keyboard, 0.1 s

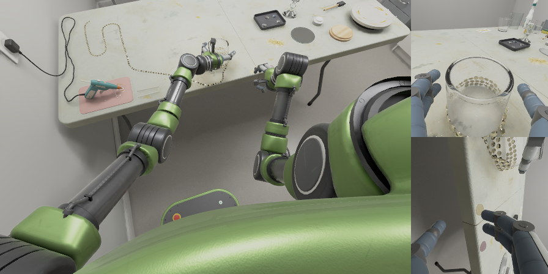R 240 641 598, -25 57 78, -18 -82 54, 56, tips 0 -62 146, 12 11 146, -12 11 146. L 61 605 708, 28 34 90, 96 0 -29, 119, tips 0 69 146, 12 -67 147, -12 -67 147. Camera 674, 0 91 41, 100 0 0

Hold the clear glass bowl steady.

-
